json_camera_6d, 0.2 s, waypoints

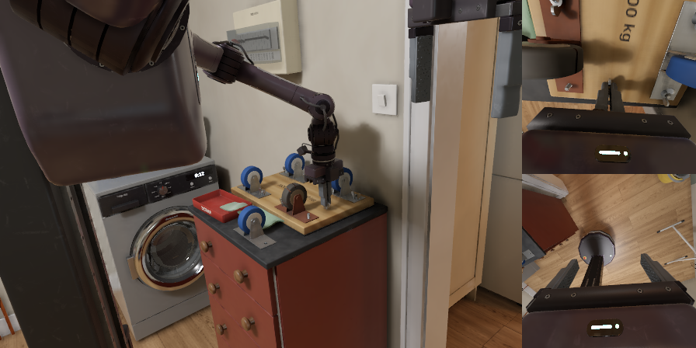R 205 -81 385, 11 94 32, 22 30 -93, 110. L 193 81 1101, 11 94 33, 84 -26 47, 3. Base. Camera 513, -11 -94 -33
{"right": {"position": [0.205, -0.081, 0.385], "rotation": [0.969, -0.174, 0.178, 0.224, 0.295, -0.929], "gripper": 0.110}, "left": {"position": [0.193, 0.081, 1.101], "rotation": [-0.531, -0.225, 0.817, 0.840, -0.264, 0.474], "gripper": 0.003}, "base": [0.000, 0.000, 0.000]}

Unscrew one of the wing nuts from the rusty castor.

{"right": {"position": [0.203, -0.081, 0.385], "rotation": [0.969, -0.174, 0.178, 0.224, 0.295, -0.929], "gripper": 0.110}, "left": {"position": [0.193, 0.085, 1.103], "rotation": [-0.531, -0.223, 0.817, 0.840, -0.269, 0.472], "gripper": 0.000}, "base": [0.000, 0.000, 0.000]}
